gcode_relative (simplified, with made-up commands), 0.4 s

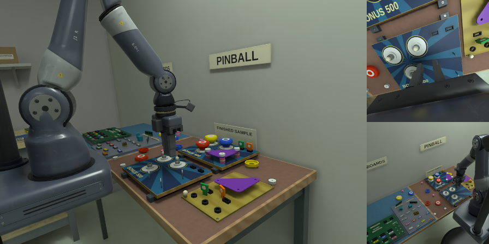R 355 -81 76, 0 1 -100, -2 -100 -1, 24. Base. Camera 8 -665 312, 56 80 -21, 80 -59 -9

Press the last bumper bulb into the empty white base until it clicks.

G91 G1 X-29.5 Y-84.4 Z-7.5
